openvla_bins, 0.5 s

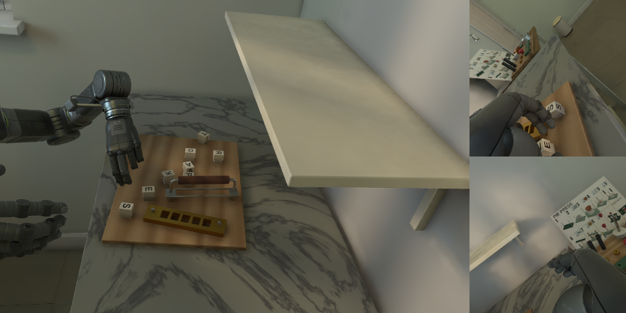R -257 42 483, 46 -12 88, 83 41 -38, 96, tips 15 -12 123, 21 106 124, 4 106 125, -13 107 122, -28 104 102. L -267 45 961, 11 87 49, -23 -45 86, 32, tips 15 -23 124, 24 -70 125, 6 -70 125, -10 -40 66, -21 -39 59. Base. Camera 691, 13 -81 -57

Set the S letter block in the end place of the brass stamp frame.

128 128 128 128 128 128 255 128 128 128 128 128 128 128 128 128 128 128 128 128 128 128 136 143 100 124 153 146 85 128 128 128 128 128 128 128 128 128 128 128 128 128 128 128 128 128 128
